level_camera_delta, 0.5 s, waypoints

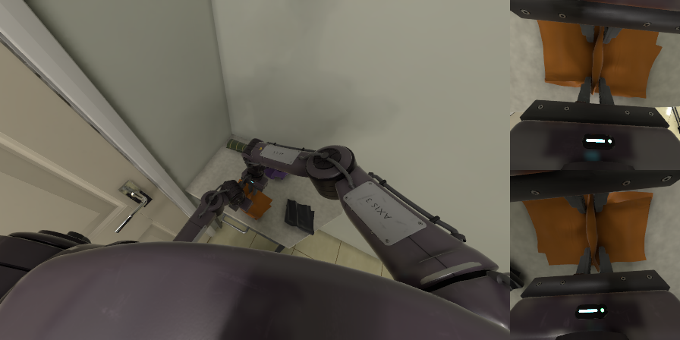R -10 738 352, -8 99 -12, -82 0 57, 14. L -55 738 285, 11 98 16, 82 0 -57, 14. Base. Head 9 57. Camera 1553, 0 84 54, 100 0 0

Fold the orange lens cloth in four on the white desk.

R501502500500500500494 L500500500499500500494 B500500500 E503497
